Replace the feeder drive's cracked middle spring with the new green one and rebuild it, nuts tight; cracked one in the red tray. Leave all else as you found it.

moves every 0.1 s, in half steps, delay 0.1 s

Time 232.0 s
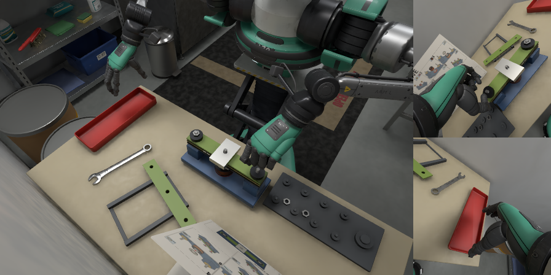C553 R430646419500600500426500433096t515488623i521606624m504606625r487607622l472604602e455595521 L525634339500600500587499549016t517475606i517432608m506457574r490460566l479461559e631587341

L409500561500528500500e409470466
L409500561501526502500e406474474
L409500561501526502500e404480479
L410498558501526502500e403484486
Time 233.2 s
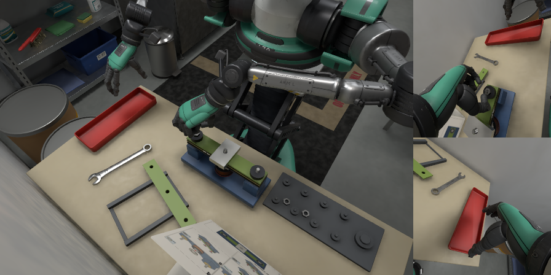C553 R430646419500600500426500433096t515488623i521606624m504606625r487607622l472604602e455595521 L489639363500600501599500514016t517475606i517432608m506457574r490460566l479461559e592581334

L500500500
hold
L502500499500498500500
L502504499500490500500
L501510497500480500500
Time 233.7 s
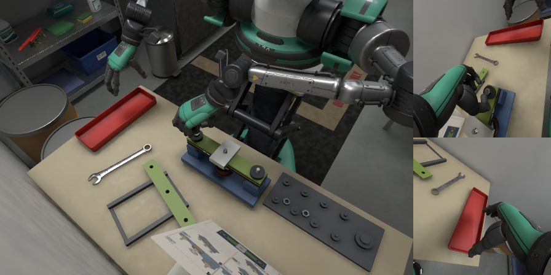C553 R430646419500600500426500433096t515488623i521606624m504606625r487607622l472604602e455595521 L489639363500600501599500516016t517475606i517432608m506457574r490460566l479461559e592581334

L499514498500472500500
L500518500498468501500
L500526500497476499500
L502530499499486498500
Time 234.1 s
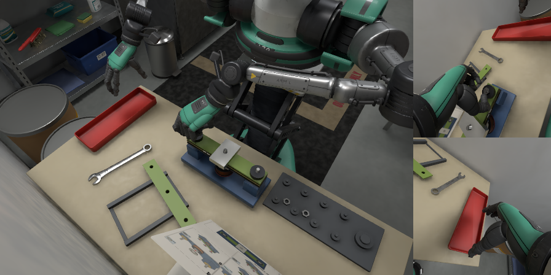C553 R430646419500600500426500433096t515488623i521606624m504606625r487607622l472604602e455595521 L489642362500600501595500532016t517475606i517432608m506457574r490460566l479461559e589581334

L502520499500492500500
hold
L500500500500500500500
Le501490502
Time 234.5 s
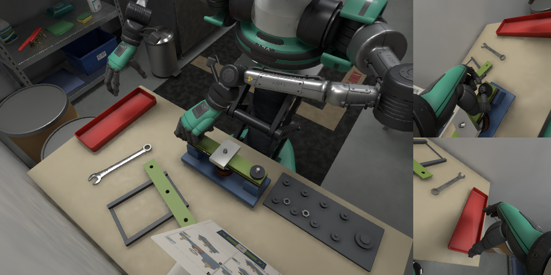C553 R430646419500600500426500433096t515488623i521606624m504606625r487607622l472604602e455595521 L489646362500600500592500539016t517475606i517432608m506457574r490460566l479461559e588583334

hold
hold
L501502502t500498501i500503500
Lt500495501i501505500
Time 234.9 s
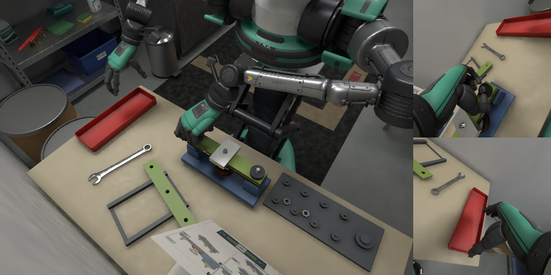C553 R430646419500600500426500433096t515488623i521606624m504606625r487607622l472604602e454594521 L489646362500600500592500539016t517475606i517432608m506457574r490460566l479461559e587582335

Li501505500
L500498500500498500500i501505500
Lt500498500i500505500
Lt500503499i500505500
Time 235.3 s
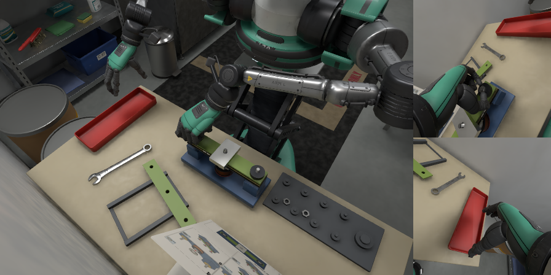C553 R430646419500600500426500433096t515488623i521606624m504606625r487607622l472604602e454594521 L489646362500600500592500540008t517471607i518438608m506457574r490460566l479461559e587582335

Li501505500
Li501505500
L501498502500498500500t500495499i500504498
L501498502500492500500t501486495i502511492m500500497r500499498l500500498
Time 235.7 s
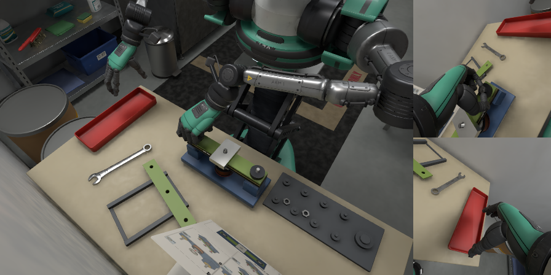C553 R430646419500600500426500433096t515488623i521606624m504606625r487607622l472604602e454594521 L489646362500600500592500540009t517473606i519442609m506457574r490460566l479461559e587582335

L504500503500460500500t502479491i504517487r500500497
L504500503500422500500t503479489i505519485m500500497l501500497
L501500502498402501500t503478488i505522484m500500497r500500497e418486523
L501500502497398499500m500500497r500500497l501499498
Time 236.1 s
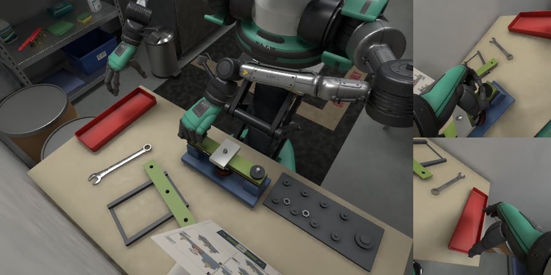C553 R430646419500600500426500433096t515488623i521606624m504606625r487607622l472604602e454594521 L489646363500600501571499571005t517469606i518441609m506456571r490460563l479461557e577580337

L499502503499400498500i505523483m500500497l500500498e407496537
L499502503500400500500m500500497r500500497l500500498
L499502503500398500500
L497502504499398498500m500500497r500499497l500499498e426494548
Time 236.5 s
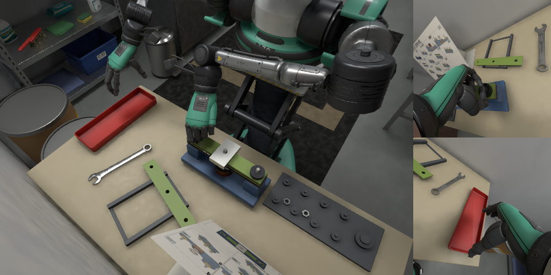C553 R430646419500600500426500433096t515488623i521606624m504606625r487607622l472604602e455595521 L490646363499600501516499599004t517468607i519441609m506456568r490460560l479461554e564580342

L497504504499398498500e433466558
Re500500500 L497502504499406498500m500500497r500499498l500499498e444458560
L496502502500438500500e464474541
hold
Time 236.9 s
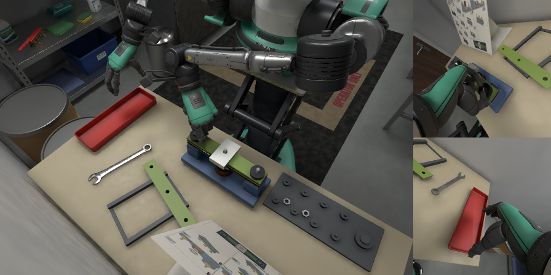C553 R430646419500600500426500433096t515488623i521606624m504606625r487607622l472604602e455595521 L490646364500600500442500582004t517468607i519440609m506456564r490459557l478459552e549575355

Lm500499499r500499499l500499499
hold
Lt502484491i503519487
L497504499500502500500t501494497i501507496
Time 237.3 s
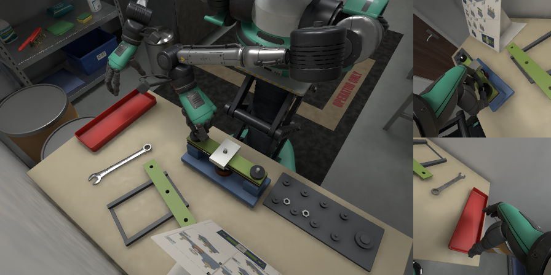C553 R430646419500600500426500433096t515488623i521606624m504606625r487607622l472604602e455595521 L490646364500600500439500579004t517467607i519440609m506455563r490458556l478459551e549574355

L497504499500504500500t500501500i500499500m500501501r500501501l500501501
L497504499500506500500t500502500
L499504498502514499500t500503500i500498500
L501502497502550499500t500503501i500498500
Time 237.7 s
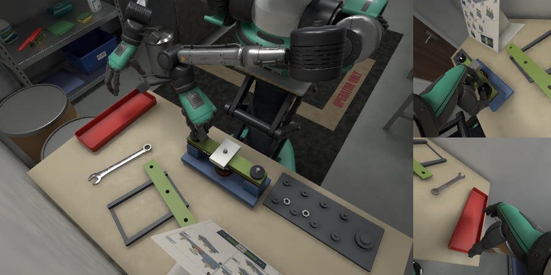C553 R430646419500600500426500433096t515488623i521606624m504606625r487607622l472604602e455595521 L490646364499600500440500580005t517468606i519439610m506456563r490459557l478459552e549574355

L501500497500590500500t500506501i499493500m500500501r500500501l501500501
L501500497500612500500t499507500i498490499m500500506r500500503e567468464
L500500496500616500500t500504499i498490498r500501503l501501505
L498500496502616499500t500500499m500500506r500501506e588484456
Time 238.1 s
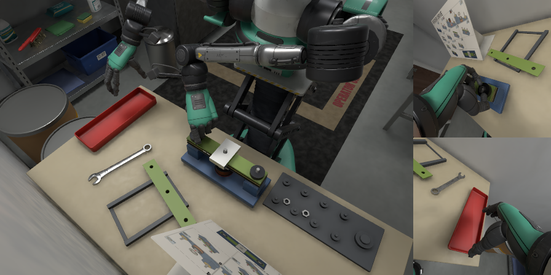C553 R430646419500600500426500433096t515488623i521606624m504606625r487607622l472604602e455595521 L490646363500600500501500600016t517476607i517431608m506457567r490459559l478459553e562569348

L498498496502616499500i500500499m500500505l500501503
L499498498501616502500i500503500m500500504r500500504l500500502e600504459
L499500498501614502500m500500503l500500502
L497498499501604502500r500500502
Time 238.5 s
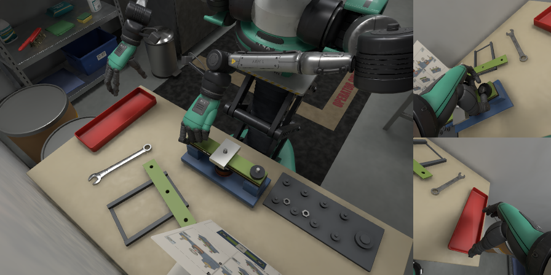C553 R430646419500600500426500433096t515488623i521606624m504606625r487607622l472604602e455595521 L489646363501600500568499573017t517475606i517429607m506457573r490460564l479461557e576569341

L497500499503594501500l500500502e558508486
L497500499503586501500
L496498497503580501500
L496498497503576501500
